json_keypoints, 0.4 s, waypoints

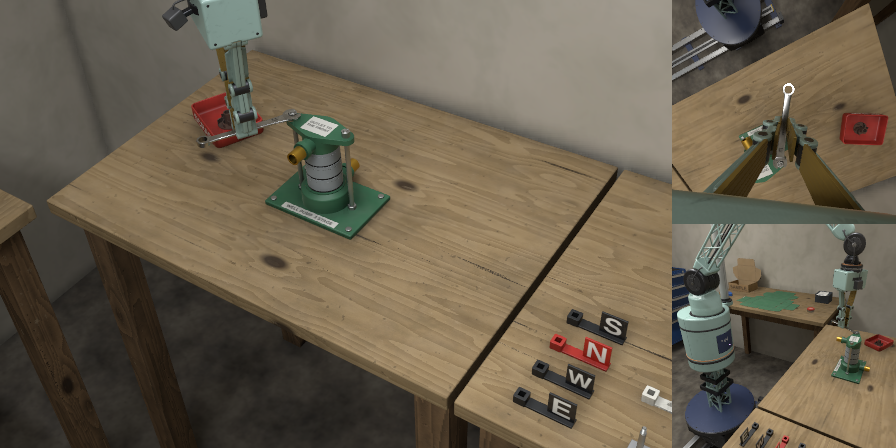R 789 104 183, -1 -1 -100, 55 84 -2, 12. Camera -50 -753 997, 58 48 -66, 58 -81 -8
{"arm": {"points": [789.9, 106.1, 302.8, 780.0, 90.9, 183.0, 797.6, 117.8, 182.5]}}

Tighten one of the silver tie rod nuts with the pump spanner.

{"arm": {"points": [817.0, 131.6, 302.8, 807.7, 127.3, 182.8, 825.2, 137.0, 182.8]}}
